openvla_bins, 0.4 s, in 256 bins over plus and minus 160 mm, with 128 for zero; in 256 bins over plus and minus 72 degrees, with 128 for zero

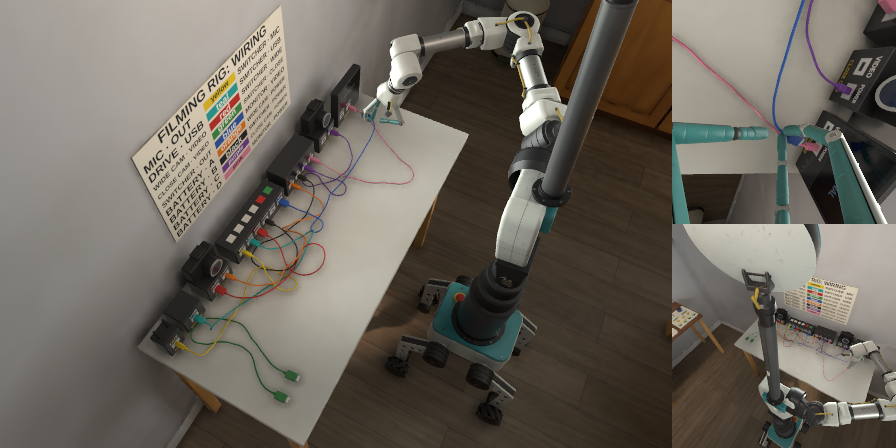R 124 -367 1762, -29 30 91, -73 -68 -1, 15, tips 0 -29 167, 6 2 199, -6 0 199. Base. Camera 1367, 0 -53 -85

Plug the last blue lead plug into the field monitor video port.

110 133 136 128 124 122 40 128 128 128 128 128 128 128 128 128 128 128 128
